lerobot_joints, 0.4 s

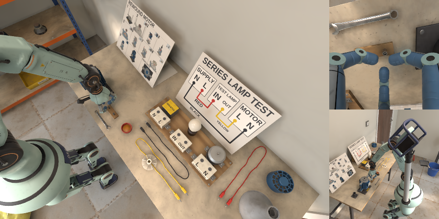R joints -6 16 125 -2 30 -41, 360 36 54, -1 0 -100, 67 74 -1, 19, tips 0 -19 132, 15 8 132, -14 8 132. Torso joints 244. Base. Camera 328 -475 865, 28 33 -90, 76 -65 0
{"j1.pos": -5.5, "j2.pos": 16.3, "j3.pos": 125.4, "j4.pos": -2.3, "j5.pos": 29.6, "j6.pos": -40.6, "grip.pos": 13, "thumb_x.pos": 0.0, "thumb_y.pos": -19.3, "thumb_z.pos": 132.3, "index_x.pos": 14.6, "index_y.pos": 8.5, "index_z.pos": 132.2, "middle_x.pos": -14.3, "middle_y.pos": 8.2, "middle_z.pos": 132.3, "t1.pos": 244.0, "forward.pos": 0.0, "left.pos": 0.0, "turn_left.pos": 0.0}

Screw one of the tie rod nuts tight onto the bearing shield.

{"j1.pos": -5.3, "j2.pos": 17.1, "j3.pos": 125.8, "j4.pos": -2.0, "j5.pos": 28.0, "j6.pos": -41.0, "grip.pos": 13, "thumb_x.pos": 0.0, "thumb_y.pos": -17.5, "thumb_z.pos": 132.2, "index_x.pos": 15.1, "index_y.pos": 8.6, "index_z.pos": 132.3, "middle_x.pos": -15.9, "middle_y.pos": 9.3, "middle_z.pos": 132.4, "t1.pos": 244.0, "forward.pos": 0.0, "left.pos": 0.0, "turn_left.pos": 0.0}
